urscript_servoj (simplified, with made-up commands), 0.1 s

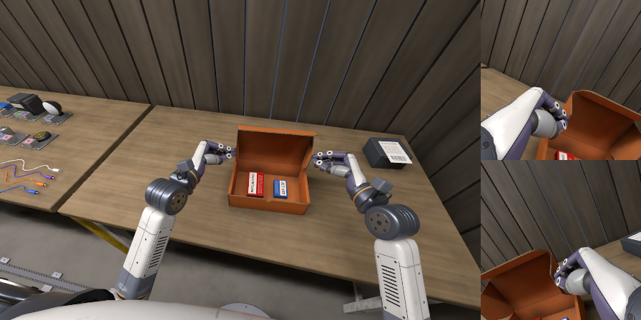R joints -3 16 -1 128 39 -43 50, 528 -142 183, 45 82 -35, 89 -39 24, 0, tips 14 45 124, 21 54 126, 4 51 125, -13 47 122, -28 49 109. L joints -5 9 -6 132 20 -44 59, 516 111 184, 53 -77 -35, -85 -47 -24, 0, tips 14 -40 124, 22 -49 125, 5 -49 125, -13 -47 122, -27 -49 110. Torso joints 680. Base. Camera 128 14 590, 66 11 -74, 17 -99 0
right: servoj([-0.0474, 0.2852, -0.0093, 2.2294, 0.6735, -0.7461, 0.8770])
right: rq_move(255)
right: set_thumb([0.014, 0.045, 0.124])
right: set_index([0.021, 0.054, 0.126])
right: set_middle([0.004, 0.051, 0.125])
right: set_ring([-0.013, 0.047, 0.122])
right: set_little([-0.028, 0.049, 0.109])
left: servoj([-0.0924, 0.1593, -0.1069, 2.3083, 0.3452, -0.7642, 1.0232])
left: rq_move(255)
left: set_thumb([0.014, -0.040, 0.124])
left: set_index([0.022, -0.049, 0.125])
left: set_middle([0.005, -0.049, 0.125])
left: set_ring([-0.013, -0.047, 0.122])
left: set_little([-0.027, -0.049, 0.110])
set_torso([0.680])
set_base([0.000, 0.000, 0.0000])

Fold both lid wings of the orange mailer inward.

right: servoj([-0.0523, 0.2677, -0.0171, 2.2328, 0.6499, -0.7393, 0.8762])
right: set_thumb([0.016, 0.052, 0.121])
right: set_index([0.021, 0.047, 0.124])
right: set_middle([0.004, 0.049, 0.124])
right: set_ring([-0.013, 0.051, 0.122])
right: set_little([-0.027, 0.053, 0.109])
left: servoj([-0.0970, 0.1516, -0.1237, 2.3079, 0.3074, -0.7516, 1.0371])
left: set_thumb([0.015, -0.045, 0.123])
left: set_index([0.022, -0.051, 0.125])
left: set_middle([0.005, -0.049, 0.124])
left: set_ring([-0.013, -0.051, 0.122])
left: set_little([-0.027, -0.053, 0.110])
set_base([0.000, 0.000, -0.0001])
